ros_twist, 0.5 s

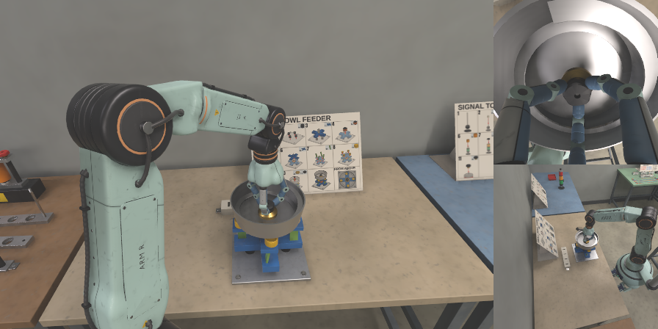R 328 -240 191, 1 -1 -100, -71 -71 0, 32, tips 0 -22 145, 24 10 146, -18 16 145. Base. Camera -282 -195 718, 84 0 -54, -3 -100 -5

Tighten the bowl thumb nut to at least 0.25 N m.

twist: {linear: {x: -0.001, y: 0.000, z: 0.001}, angular: {x: -0.02, y: 0.00, z: 0.62}}
gripper: {position: 0.018}
thumb: {thumb_x: 0.000, thumb_y: -0.029, thumb_z: 0.023}
index: {index_x: 0.033, index_y: 0.024, index_z: 0.038}
middle: {middle_x: -0.036, middle_y: 0.015, middle_z: 0.035}
cmd_vel: {linear: {x: 0.000, y: 0.000}, angular: {z: 0.000}}
